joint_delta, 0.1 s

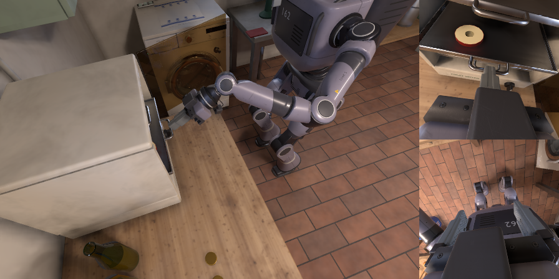R joints 148 4 -96 81 -33 98 -102, 278 22 388, 0 0 -100, 0 -100 0, 94. L joints 67 34 -50 77 -148 59 -144, 711 279 186, 86 1 -51, 1 -100 0, 0. Torso joints 329. Camera 700 729 681, -13 -58 -81, -95 31 -7

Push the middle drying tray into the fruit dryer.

R500500500497501502499500 L539467470406523449469500 T499
